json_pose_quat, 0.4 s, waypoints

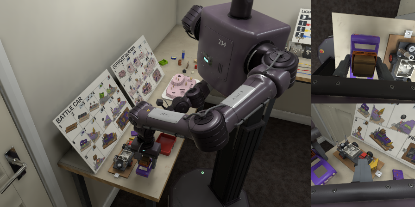R 383 -111 106, 86 -7 -50, -7 -100 0, 0. L 432 29 72, 0 1 -100, 67 -74 -1, 53. Base. Camera 705 670 946, -34 -70 -62, -90 44 0
{"right": {"position": [0.383, -0.111, 0.106], "rotation": [0.019, 0.866, -0.032, 0.499], "gripper": 0.000}, "left": {"position": [0.432, 0.029, 0.072], "rotation": [0.003, -0.932, -0.362, 0.001], "gripper": 0.053}, "base": [0.000, 0.000, 0.000]}

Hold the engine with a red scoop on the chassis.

{"right": {"position": [0.384, -0.111, 0.106]}, "left": {"position": [0.427, 0.036, 0.030], "rotation": [0.003, -0.932, -0.361, 0.001], "gripper": 0.044}}
